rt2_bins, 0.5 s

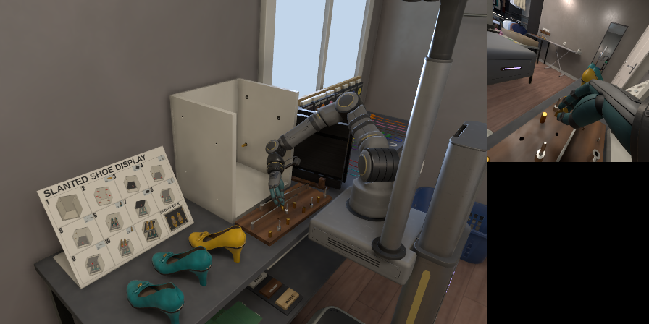R 333 105 86, -50 13 -86, -17 96 24, 4, tips 12 29 104, 20 46 105, 5 47 105. Base. Camera -232 986 773, 58 -68 -45, -76 -65 2

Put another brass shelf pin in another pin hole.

0 139 133 127 121 181 75 255 128 128 128 128 128 128 128 128 128 128 128 128
